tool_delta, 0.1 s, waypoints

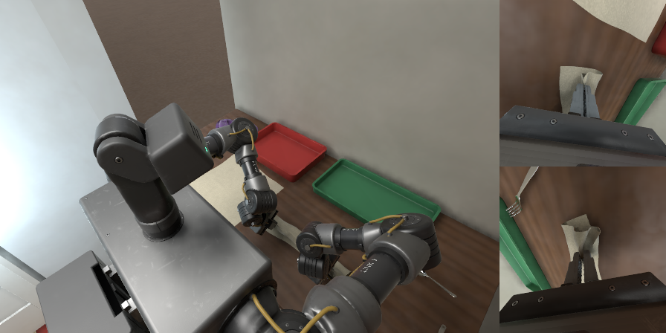R 195 902 426, 38 85 36, -62 52 -58, 6. L 13 902 614, 38 85 36, 62 -52 58, 2. Base. Camera 1755, -6 68 73, 100 9 0

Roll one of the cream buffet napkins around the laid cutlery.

R500510504498500500499 L499485501502500500498 B500500500
